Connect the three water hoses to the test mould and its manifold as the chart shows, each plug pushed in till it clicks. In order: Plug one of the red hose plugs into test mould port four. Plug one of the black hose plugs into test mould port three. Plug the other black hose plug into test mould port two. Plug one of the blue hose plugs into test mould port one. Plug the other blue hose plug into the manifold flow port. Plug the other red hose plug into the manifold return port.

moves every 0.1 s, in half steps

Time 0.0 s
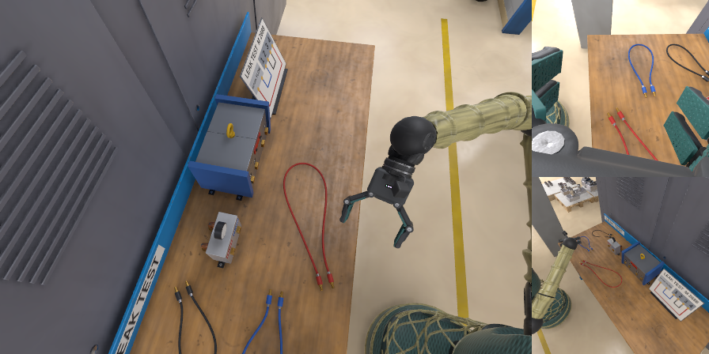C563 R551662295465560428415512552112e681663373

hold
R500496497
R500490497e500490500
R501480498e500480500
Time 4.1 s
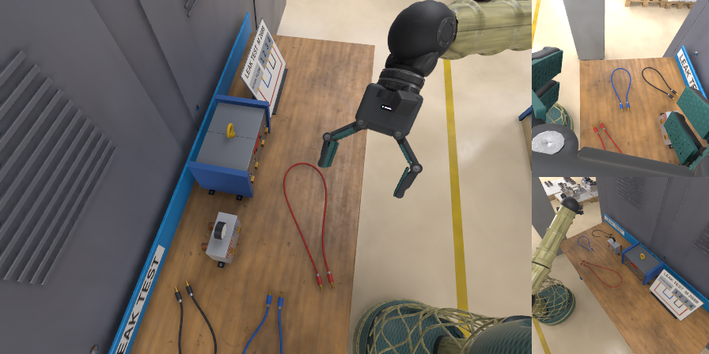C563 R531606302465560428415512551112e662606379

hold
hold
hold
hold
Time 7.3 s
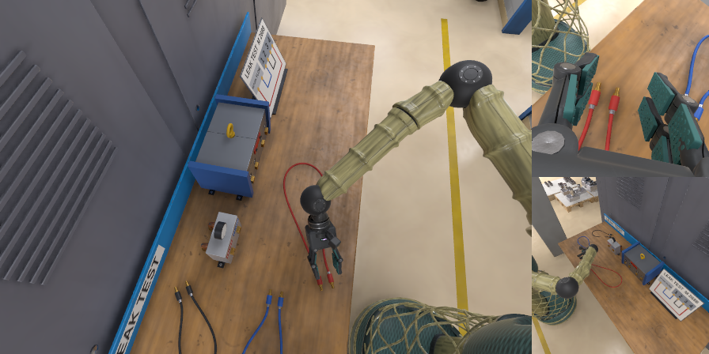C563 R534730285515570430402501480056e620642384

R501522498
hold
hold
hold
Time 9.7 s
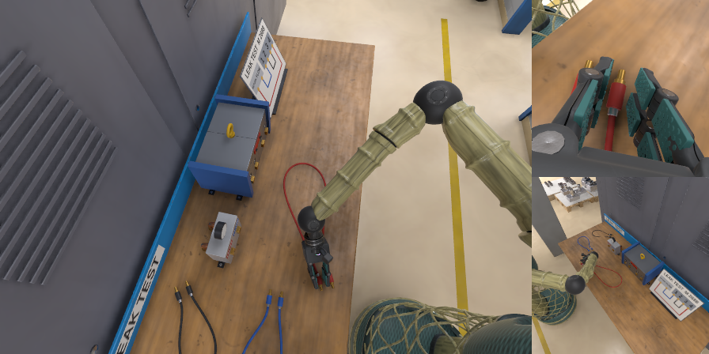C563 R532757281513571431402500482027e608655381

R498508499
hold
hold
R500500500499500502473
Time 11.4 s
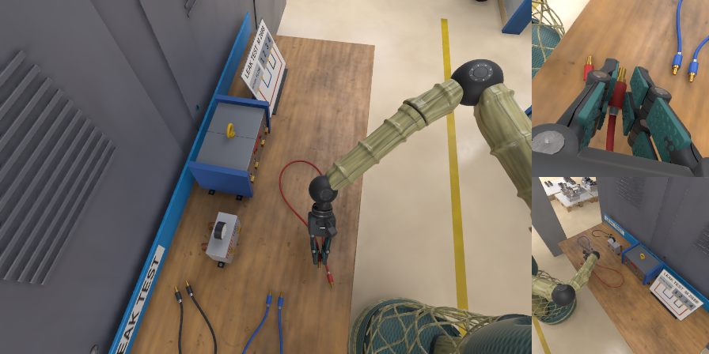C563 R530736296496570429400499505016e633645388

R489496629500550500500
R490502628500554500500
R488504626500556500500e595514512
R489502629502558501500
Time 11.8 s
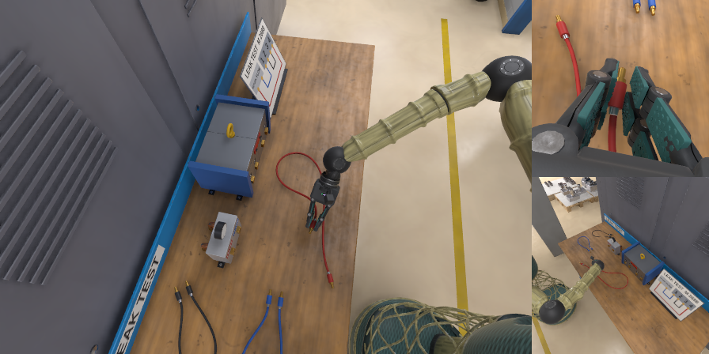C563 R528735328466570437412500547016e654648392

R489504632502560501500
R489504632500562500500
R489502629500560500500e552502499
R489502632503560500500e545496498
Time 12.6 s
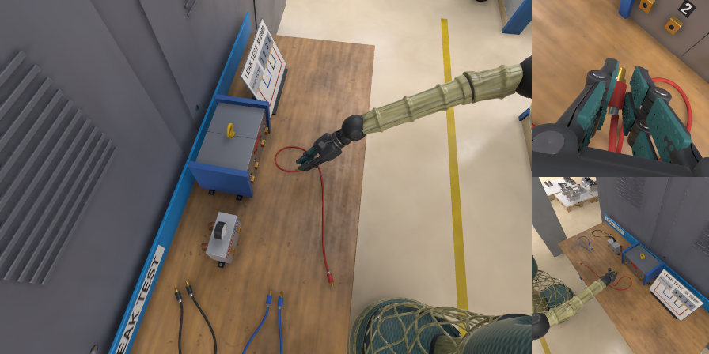C563 R524736386429569485480501598016e673644392

R489504606501542498500e440412485
R488504585503532500500e416394476
R487500580503528500500e407396472
R481504585504528498500e399416470
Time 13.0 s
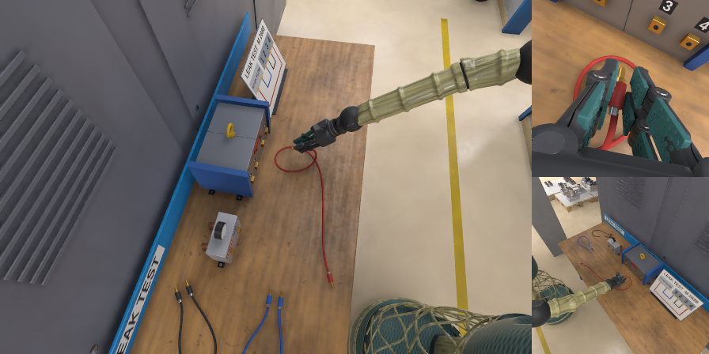C563 R522738406428569503506502600016e660628388

R465510595504532498500e383442473
R451520589503526500500e391480479
R443524567503514500500e421518493
R449522541e444530499
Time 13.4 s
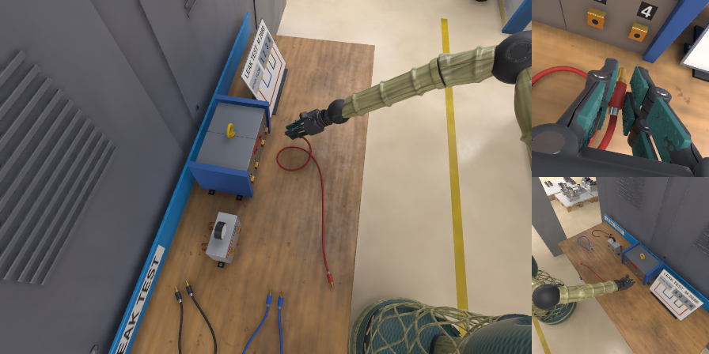C563 R513741425430569516523501597016e642625386

R459514519
R466508504
R473506499
R481506498
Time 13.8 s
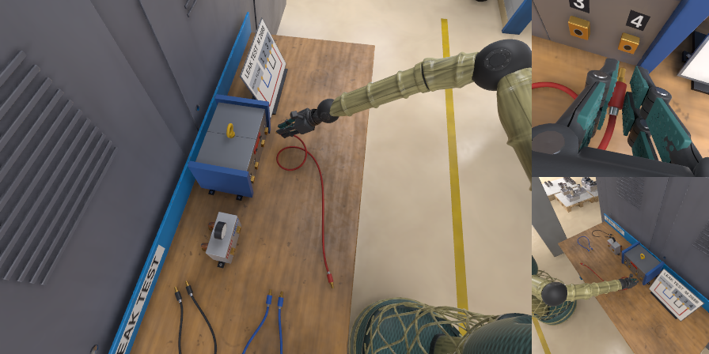C563 R505744428430569517523500597016e634630385

R491502498500500500500
hold
R503498500
hold
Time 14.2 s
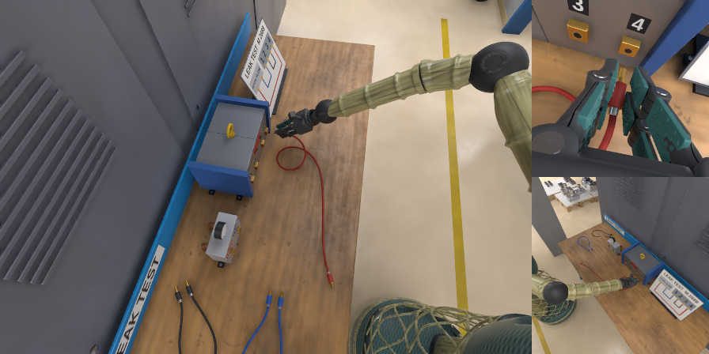C563 R504745428430569517523500597016e634631386

hold
R497498497
R493498499
R490498502
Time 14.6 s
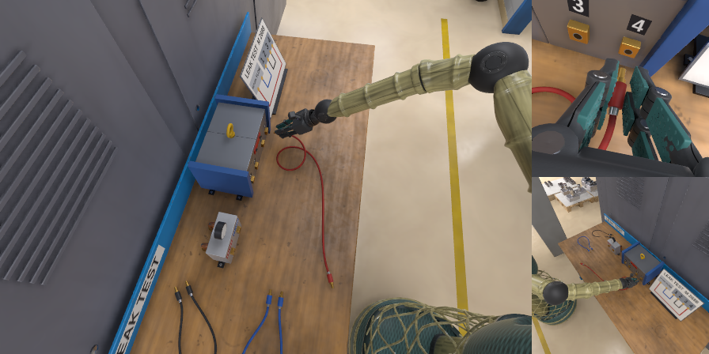C563 R504745428430569516523500597016e633631386

R489498504e484496495
R490500502500502500500e482494493
R490500500
R490498500
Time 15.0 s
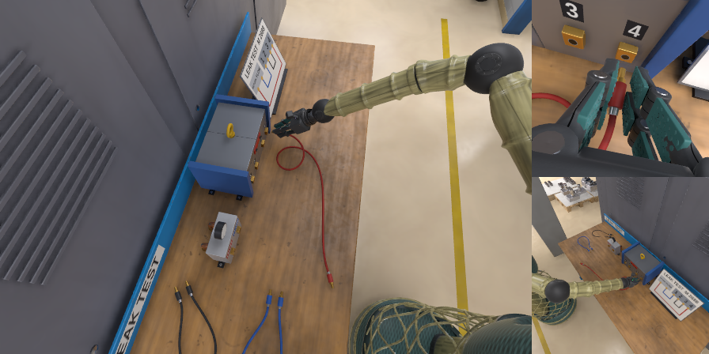C563 R502745429430569517524501597016e630631385

R489498501
R489498501
R490498502
R490498502501502498500
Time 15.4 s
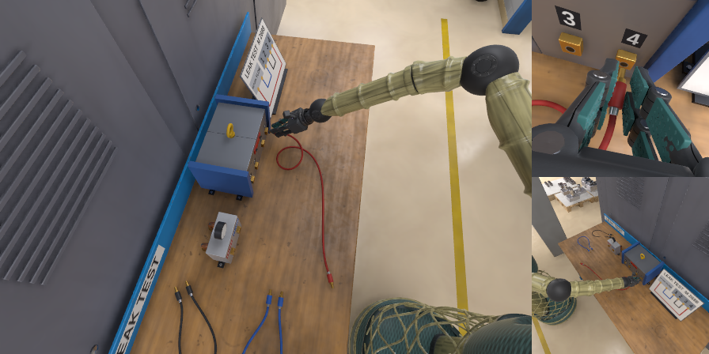C563 R499745430430569517524500597016e628632384

R490500500
R489500501
R489498501
R490498502
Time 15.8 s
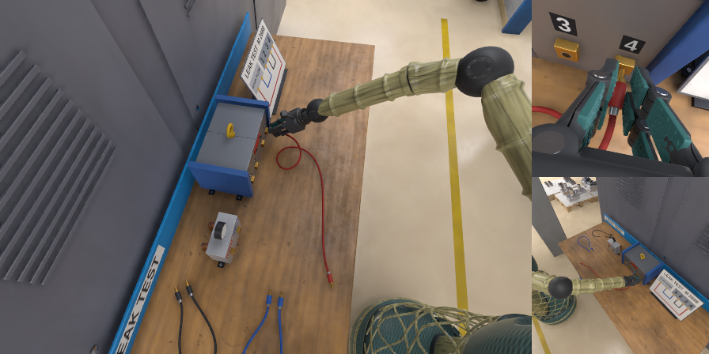C563 R497745430431570518525500597016e625632383

R489496501
R486496502
R485496503
R485498503
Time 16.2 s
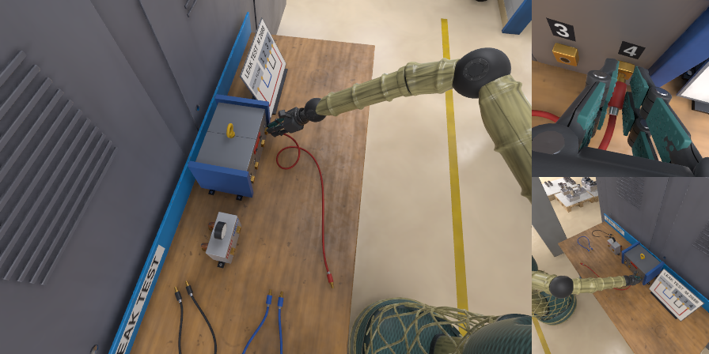C563 R495745431431571517525500597016e624633383

R482498503
R479498504
R478498505
R475498506
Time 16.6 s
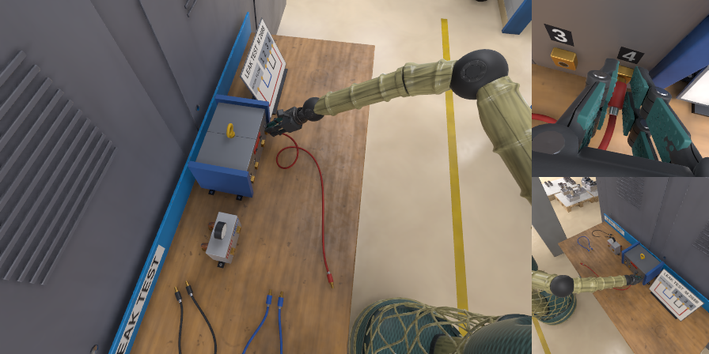C563 R494745431432571517525500597017e622633383

R498500499500500500500
R498498499502500504500
hold
hold
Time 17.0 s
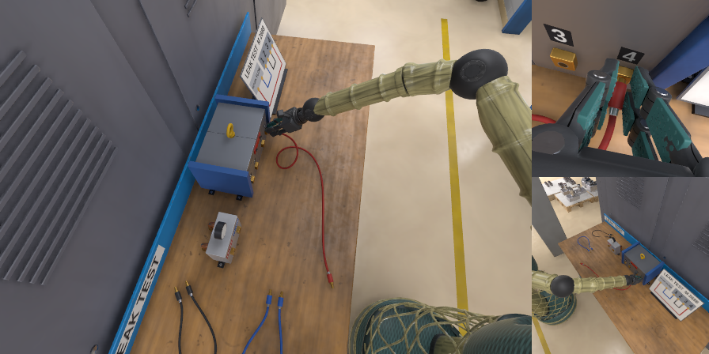C563 R494745431431570517525500597016e622633383

hold
R497498500
hold
R494496501500500503500
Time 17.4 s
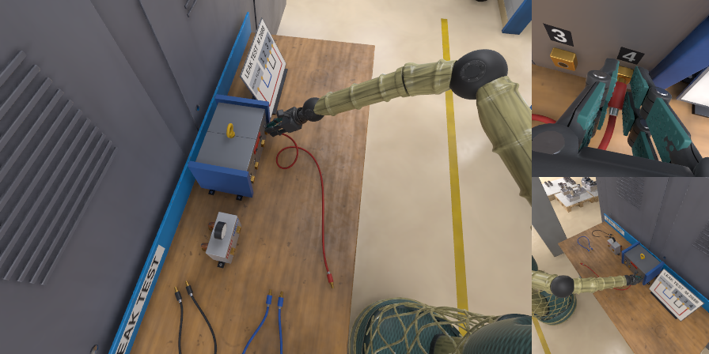C563 R494745431431571517524500597016e623634383

R489496501
R486496502
hold
R486498502
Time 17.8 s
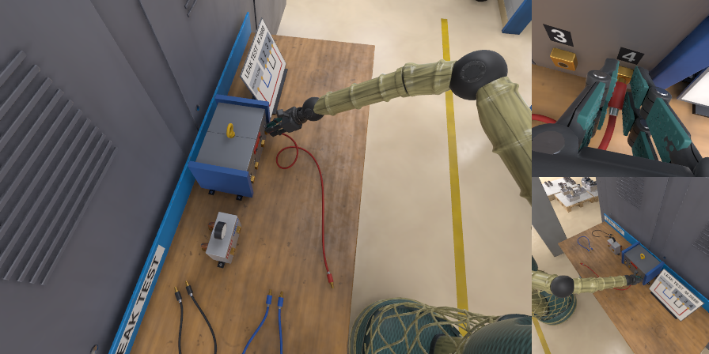C563 R494745431432571517524501597016e622634383

R486498502
hold
R492498501
R498498499
R503498497
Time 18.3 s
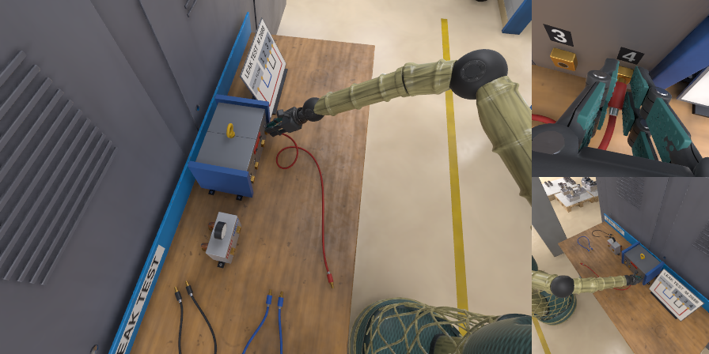C563 R494745431431570517525500597016e623633383

R501498496502500504510
R498498496502500501509
R498498499
R499498502
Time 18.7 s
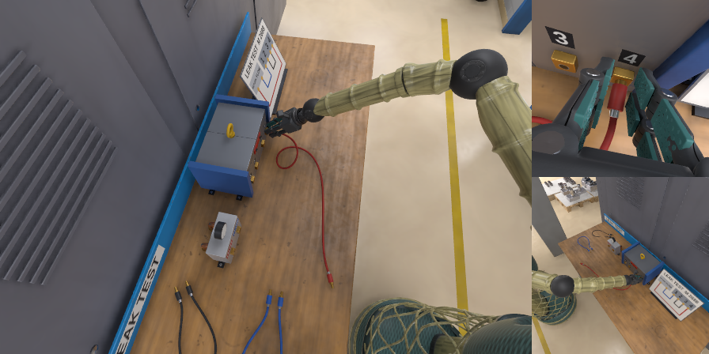C563 R494745431431570518525500597026e623633383

R502498501
hold
hold
hold
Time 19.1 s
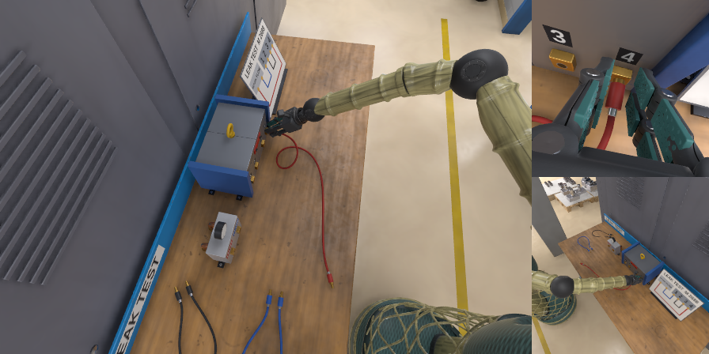C563 R494745431431570518525500597026e623633383

hold
R497500497
hold
R501494496
R512482494
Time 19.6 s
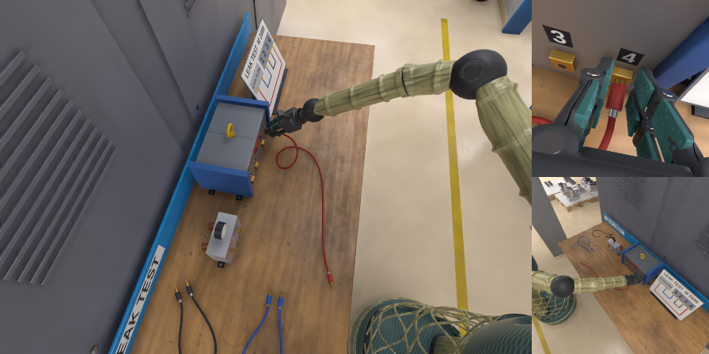C563 R494745431431570518525500597026e623633383

R524466489
R537448476
R541438456
R531440423
